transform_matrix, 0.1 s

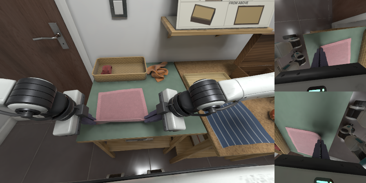R 337 -70 853, 21 43 -88, -98 5 -21, 3. L 347 167 855, 21 -9 -97, 98 1 21, 3. Base. Head -5 50. Camera 147 -7 1274, 64 -6 -77, -9 -100 0
right matrix: 0.044 -0.977 0.209 0.337 -0.900 0.052 0.433 -0.070 -0.434 -0.207 -0.877 0.853; gripper: 0.003
left matrix: 0.006 0.977 0.213 0.347 0.996 0.013 -0.088 0.167 -0.088 0.213 -0.973 0.855; gripper: 0.003
base: 0.000 0.000 0.000
head: -0.088 0.874

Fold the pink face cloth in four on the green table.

right matrix: 0.044 -0.978 0.204 0.315 -0.900 0.050 0.434 -0.070 -0.434 -0.203 -0.878 0.838; gripper: 0.006
left matrix: 0.007 0.979 0.205 0.325 0.996 0.011 -0.085 0.167 -0.086 0.205 -0.975 0.839; gripper: 0.002
